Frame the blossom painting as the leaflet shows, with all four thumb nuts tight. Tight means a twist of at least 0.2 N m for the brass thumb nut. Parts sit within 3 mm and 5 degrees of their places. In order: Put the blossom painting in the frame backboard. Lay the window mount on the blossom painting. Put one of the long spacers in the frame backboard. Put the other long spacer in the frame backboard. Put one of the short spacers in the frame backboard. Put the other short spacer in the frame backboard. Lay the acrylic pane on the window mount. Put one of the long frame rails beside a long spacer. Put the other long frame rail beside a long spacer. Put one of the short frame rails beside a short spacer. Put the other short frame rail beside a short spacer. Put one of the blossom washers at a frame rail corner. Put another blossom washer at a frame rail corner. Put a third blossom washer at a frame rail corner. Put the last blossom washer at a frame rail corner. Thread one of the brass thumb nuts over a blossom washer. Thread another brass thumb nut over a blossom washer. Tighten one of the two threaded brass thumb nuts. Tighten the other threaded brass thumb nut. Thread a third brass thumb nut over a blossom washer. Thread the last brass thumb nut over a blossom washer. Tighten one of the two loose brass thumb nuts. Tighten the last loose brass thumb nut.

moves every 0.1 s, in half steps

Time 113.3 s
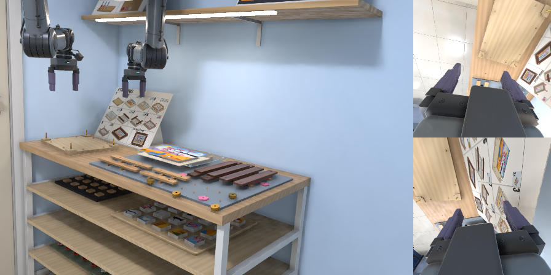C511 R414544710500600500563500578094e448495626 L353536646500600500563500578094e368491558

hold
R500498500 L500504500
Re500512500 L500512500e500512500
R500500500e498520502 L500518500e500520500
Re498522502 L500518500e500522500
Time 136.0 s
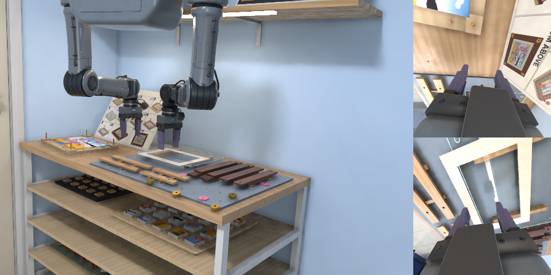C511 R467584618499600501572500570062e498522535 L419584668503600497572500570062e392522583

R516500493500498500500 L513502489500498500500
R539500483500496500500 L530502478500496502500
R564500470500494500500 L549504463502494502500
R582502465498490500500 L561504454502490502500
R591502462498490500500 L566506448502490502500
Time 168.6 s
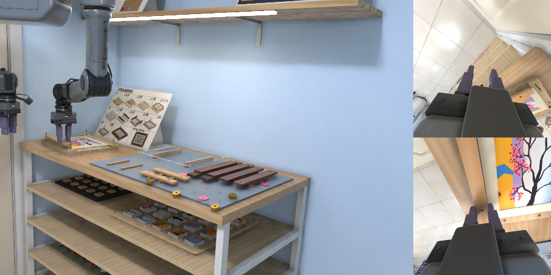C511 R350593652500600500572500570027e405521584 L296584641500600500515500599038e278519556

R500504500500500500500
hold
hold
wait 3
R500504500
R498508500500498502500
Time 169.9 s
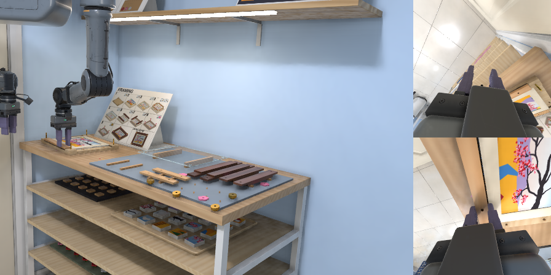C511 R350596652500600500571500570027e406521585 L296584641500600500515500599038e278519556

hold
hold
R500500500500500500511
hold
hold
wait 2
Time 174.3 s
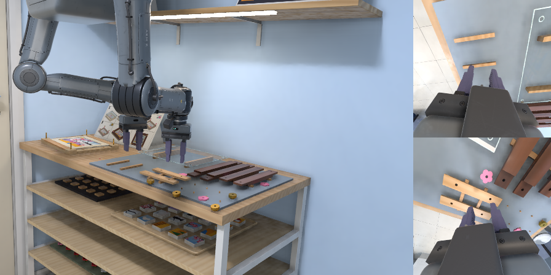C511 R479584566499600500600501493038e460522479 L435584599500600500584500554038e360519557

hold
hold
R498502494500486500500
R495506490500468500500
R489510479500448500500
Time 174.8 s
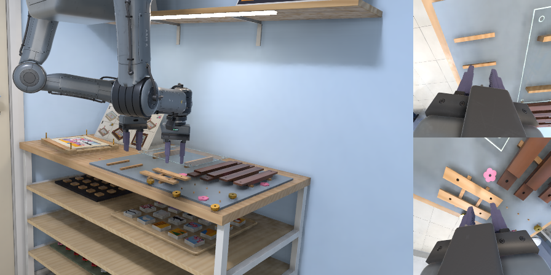C511 R478585564500600500600500510038e460522478 L435584599500600500584500554038e360519557

R488510473500434500500
R486512471500426500500
R488514471500426500500
R490512475500436500500
R491508479500448500500
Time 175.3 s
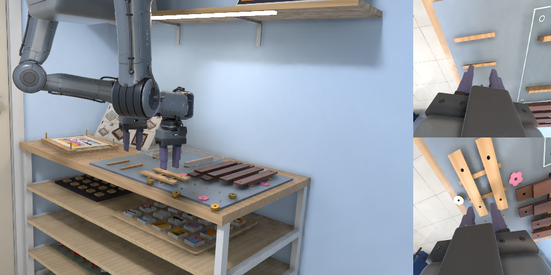C511 R475588557500600500577500564038e462522473 L435584599500600500584500554038e360519557

R493506485500464500500
R495504492500478502500
R498502498500490502500
hold
R500500500500500500500
hold
R500502500
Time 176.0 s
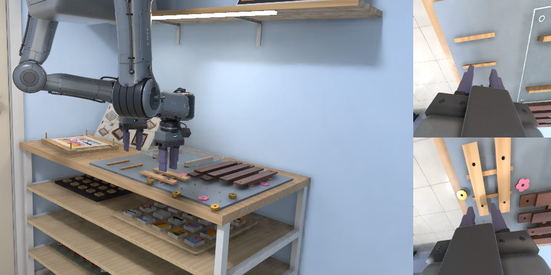C511 R474589555499600500562500578038e462522472 L435584599500600500584500554038e360519557

R498514500500500498500
R498526500
R500532498
R500528502
R500522500
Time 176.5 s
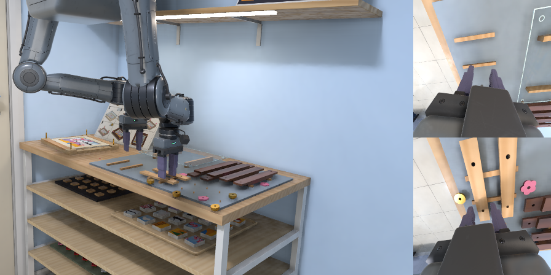C511 R474595555500600500562500578038e469521472 L435584599500600500584500554038e360519557

R500516500
hold
hold
hold
R500502500500500500462
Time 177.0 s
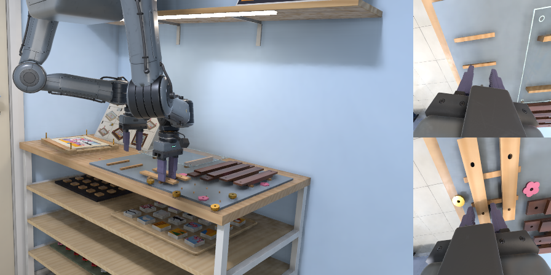C511 R474597555500600500562500578038e470521472 L435584599500600500584500554038e360519557

hold
R502500500
hold
hold
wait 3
R498482500 L504500498500512500500
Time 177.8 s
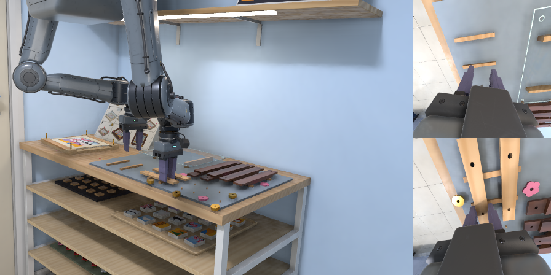C511 R474597555500600500562500578027e471521472 L435584599500600500584500554038e360519557

R498460500 L510498495500528500500
R502440494 L519498489500546500500
R511434481 L525500486500560500500
R529454454 L527500482500570500500
R543480433 L529500480500576500500
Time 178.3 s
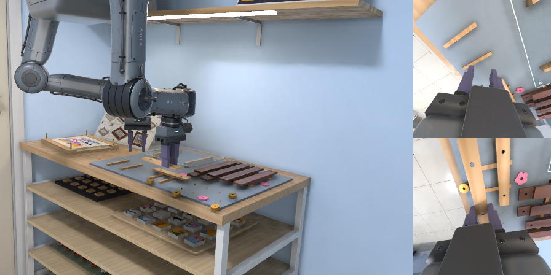C511 R477583551500600501563499578027e456522469 L441584596500600500600500510038e361519559

R545496431 L531500480500576500500
R538500442 L531500482500576500500
R525500462 L529500484500576500500
R516500477 L529500482498576500500
R507500488 L531500482498576500500
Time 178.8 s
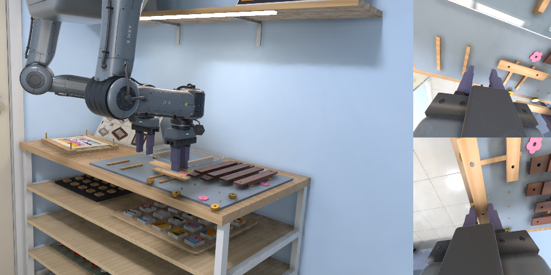C511 R485583537500600501562500578027e450521462 L448584591499600501584501446038e364520562

L531500482500576500500
L529500482500576500500
L529500482498576500500
L531500482498576500500
L531500482500576498500
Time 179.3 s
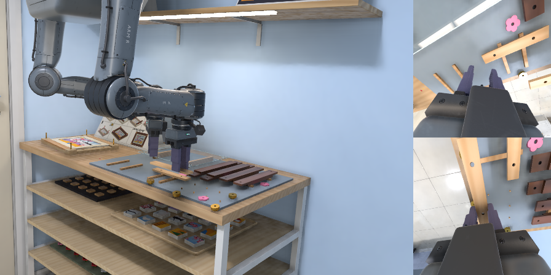C511 R486583536500600500562500578027e450521462 L458584586499600500518500402038e370521564

L531498482500574498500
R500500500 L529500482500574500500
L527500484500572500500
L523502486500568500500
L519508487498552500500
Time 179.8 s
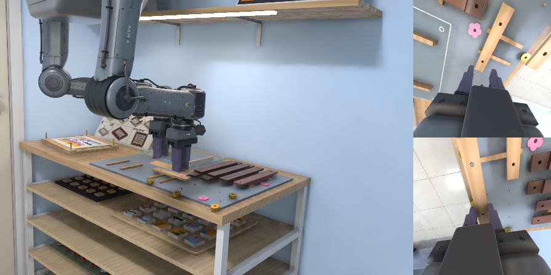C511 R486583536500600500562500578027e450521462 L465584581500600501451501413038e377522566

L515516491498534500500
L508520495500516500500
L504520498
L500514500
L500504500
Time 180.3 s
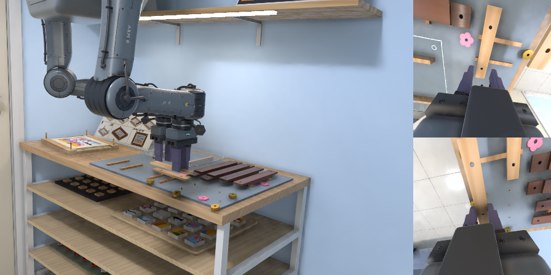C511 R486583536500600500562500578027e450521462 L467589580500600500437500422038e380522569

hold
hold
L500514498
L500528498
L500532500
